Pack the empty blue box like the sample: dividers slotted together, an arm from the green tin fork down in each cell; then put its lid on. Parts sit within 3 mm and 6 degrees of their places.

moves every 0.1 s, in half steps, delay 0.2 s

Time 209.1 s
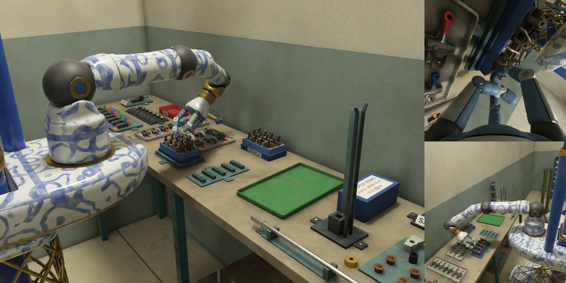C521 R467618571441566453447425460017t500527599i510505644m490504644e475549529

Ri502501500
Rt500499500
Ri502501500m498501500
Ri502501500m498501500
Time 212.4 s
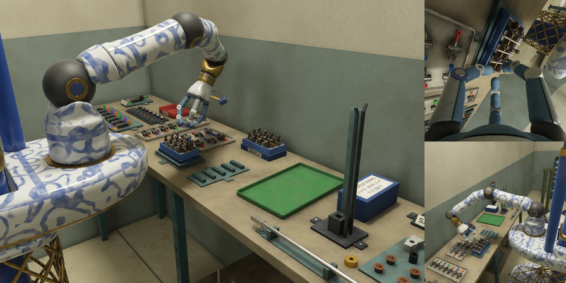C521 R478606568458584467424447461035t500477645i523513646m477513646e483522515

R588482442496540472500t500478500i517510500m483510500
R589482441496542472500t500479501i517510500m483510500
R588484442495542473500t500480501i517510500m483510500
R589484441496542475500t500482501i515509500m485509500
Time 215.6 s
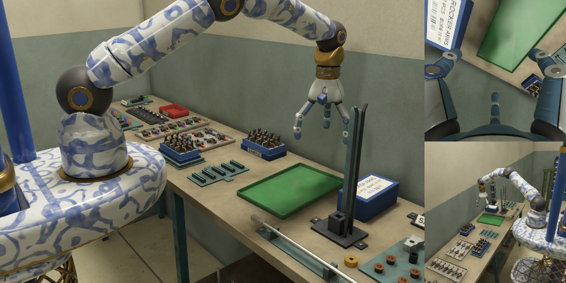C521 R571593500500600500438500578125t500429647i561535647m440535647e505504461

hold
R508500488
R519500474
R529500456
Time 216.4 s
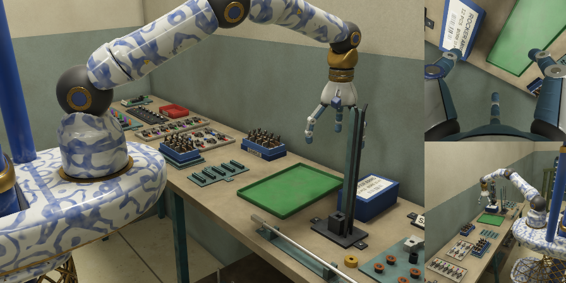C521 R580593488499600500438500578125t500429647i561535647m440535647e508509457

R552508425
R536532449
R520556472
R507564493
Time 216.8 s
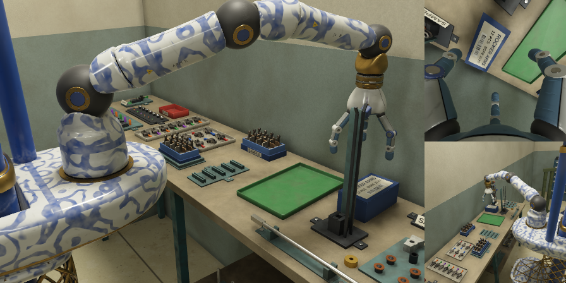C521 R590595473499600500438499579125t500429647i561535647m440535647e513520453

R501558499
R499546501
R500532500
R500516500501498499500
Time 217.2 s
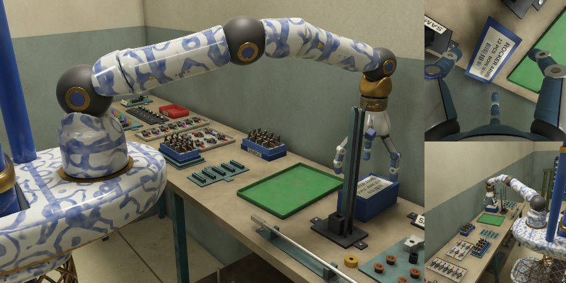C521 R591608472499600500438500578125t500429647i561535647m440535647e515526452

R500504500
hold
hold
hold
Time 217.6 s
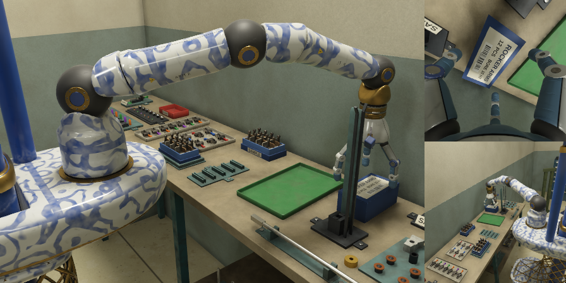C521 R591610472500600500437500578125t500429647i561535647m440535647e515527452

R500514503500502500500
R499528504
R500538503500502500500
R499538501
R499534501
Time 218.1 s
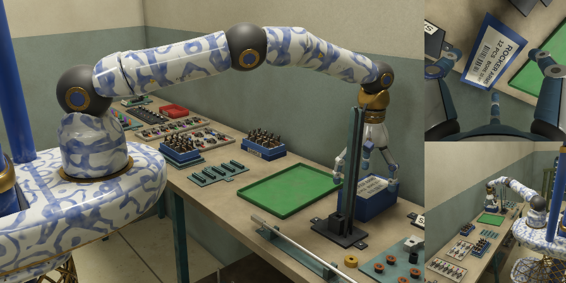C521 R591615473500600500438500579125t500429647i561535647m440535647e515530453

R500528500
R500516500
R500506500
hold
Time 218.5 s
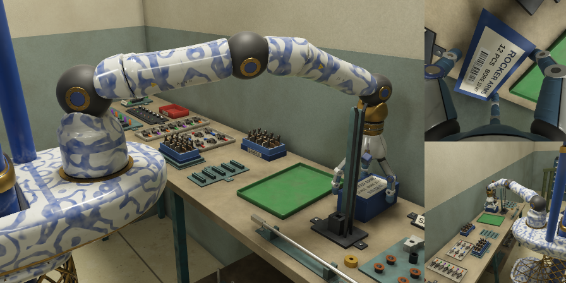C521 R591621473500600500438500579125t500429647i561535647m440535647e516533453

hold
Rt500505500i498499500m502499500
Rt500507500i496498500m503498500
Rm503498500
Ri496498500m504498500
Ri496497500m504498500
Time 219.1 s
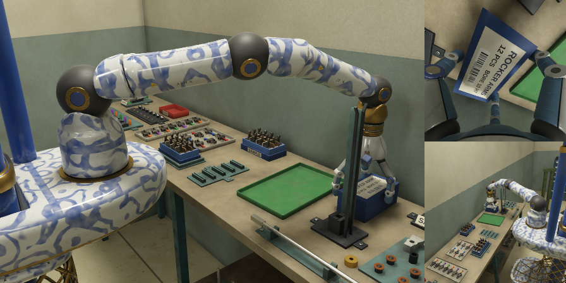C521 R591621473500600500438500579116t500435647i558534647m442533647e516533453

Ri496497500m504498500
Rt500502500i496497500m504498500
Rt500503500i496498500m504498500
Rt500503500i496498500m504498500
Rt500503500i496498500m504497500
Rt500498500i496497500m504497500
Ri501500500m504497500
Ri501500500m504497500
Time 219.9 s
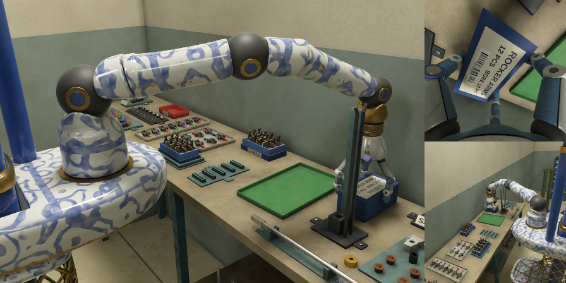C521 R591621473500600500438500579103t500438647i550530647m450530647e516533453

Rm504497500
Rt500503500i499500500m500499500
Rt500513500i488493500m511493500
Rt500522499i476486498m522487497
Rt500528498i469482494m531482493
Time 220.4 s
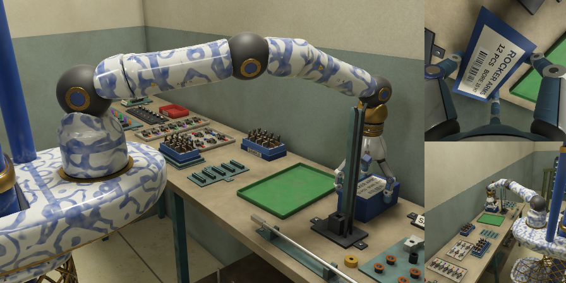C521 R591621473500600500438500579102t500436647i550529647m453528647e516533453

Rt500527498i476483495m525481494
Rt500534496i481481494m521479493
Rt500532496i489482496m514478494
Ri490481496m513476494
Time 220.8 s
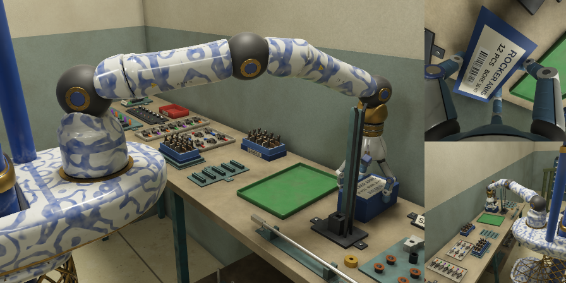C521 R591621473500600500438500579080t500439646i533526646m468527646e516533453

Ri490480496m512475494
R500496500
R500480500i491480496m511474494
R500462500i492480496m510474494
R500440500i493480496
R499424501i494480496m509474494
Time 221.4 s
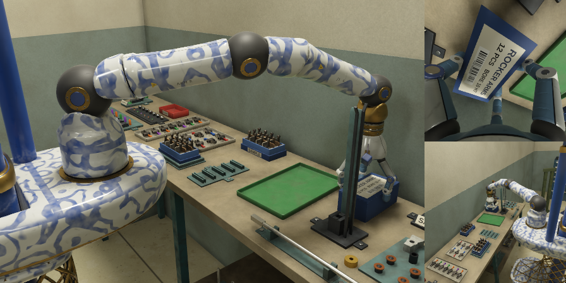C521 R591618473500600500438500579080t500438646i533525646m467525646e516531453

R488412510500506500500i495480496
R474412525500512500500i496480497m508474494
R451438548499522501500
R431470567499532501500i497479496
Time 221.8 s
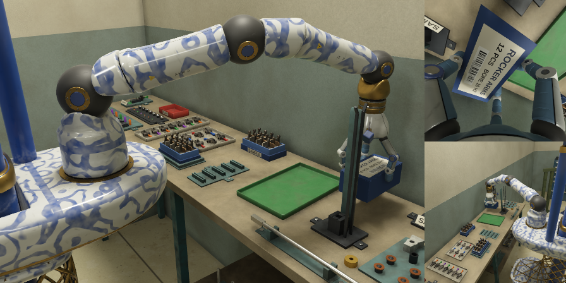C521 R589602474500600500441500581080t500438646i533524646m467525646e512518453

R421490577500536500500
R420496576500536500500i498478496m507475494
R420498576500536500500
R421500577501536501500
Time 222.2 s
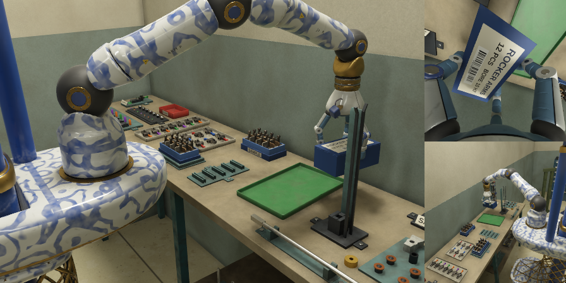C521 R575596488501600500460500592080t500437646i533523646m467524646e504503458

R421498577501536501500
R421498577499536501500
R421498577499536501500
R421500577500536500500e468478538
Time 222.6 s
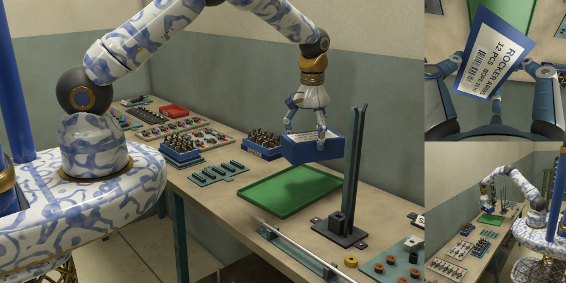C521 R558596505501600500486500599080t500437646i534523646m467524646e496494467

R421500577501536501500
R421498577501536501500
R421498577500536500500
R421498577500536500500
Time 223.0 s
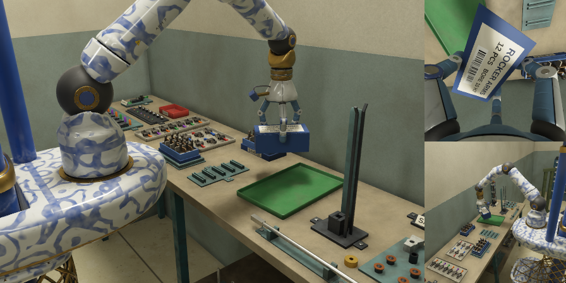C521 R541596521501600500513500599080t500437646i534523646m467524646e488490476

R421498577500536500500
R423498576500536500500
R421500577500536500500
R423500579500536500500
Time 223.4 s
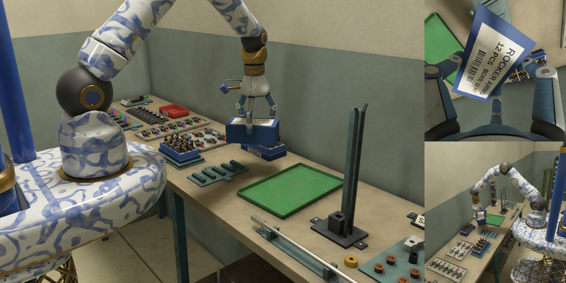C521 R524596537501600499539500592080t500437646i534523646m467524646e480488486

R423500579500536500500
R423498576501536499500
R423498576503536500500
R425500573501534501500
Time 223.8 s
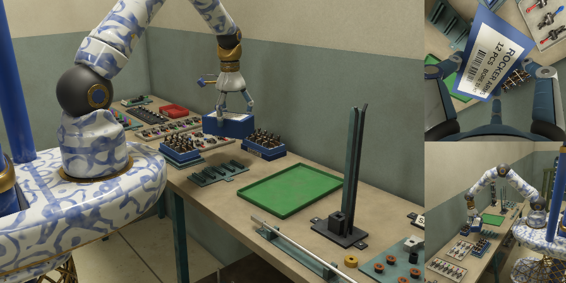C521 R507596554501600499562500579080t500437646i534523646m467524646e471489496

R435500565500530500500
R446502553501526499500
R466512534501516499500
R485520516501506501500
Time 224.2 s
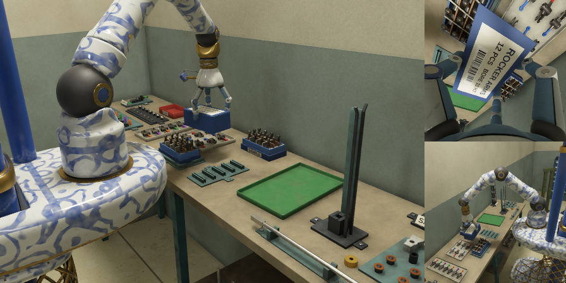C521 R492596568501600499579500562080t500437646i534523646m467524646e463492505

R496516504501502501500i498479496m508476494
hold
hold
hold
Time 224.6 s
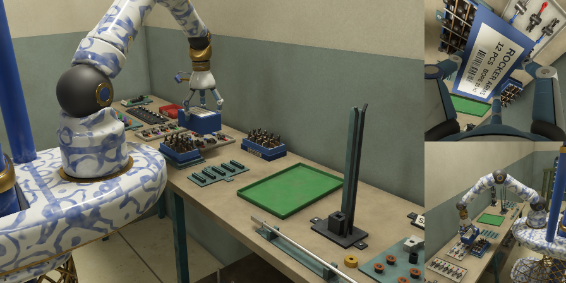C521 R488599571501600500582499557080t500437646i534523646m468524645e463494507

hold
R487500491
R472500480503500500500
R458502469504502501500
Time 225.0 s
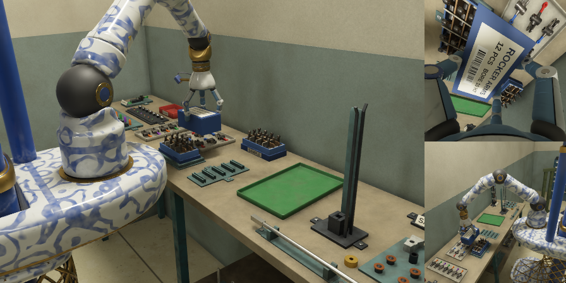C521 R488599571501600500582499557080t500437646i534523646m468524645e462493506

R446502461504502501500
R440504459504502501500
R440506459504502501500
R456514468506502500500
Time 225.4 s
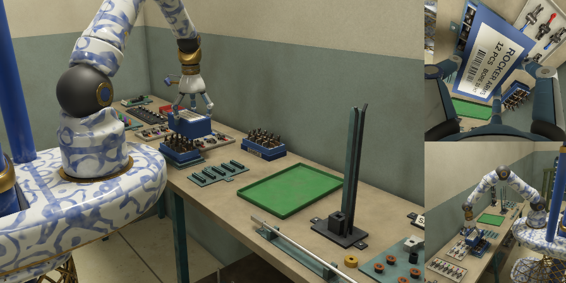C521 R477600563501600503583497556080t500437646i534522646m468524645e457486501

R474524479508500497500
R488528486508500497500
R495526490506500497500
R500520494504500498500
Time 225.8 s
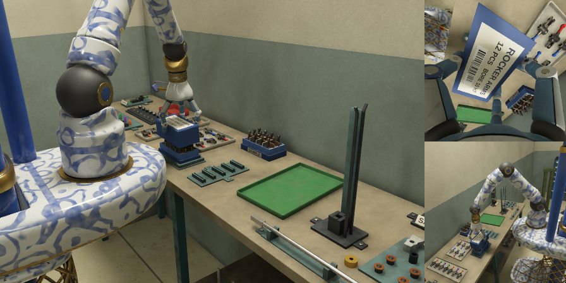C521 R470605558502600509583493555080t500437646i534522646m468524645e454483499

R499514499
R499510499
R500508500
R500504503
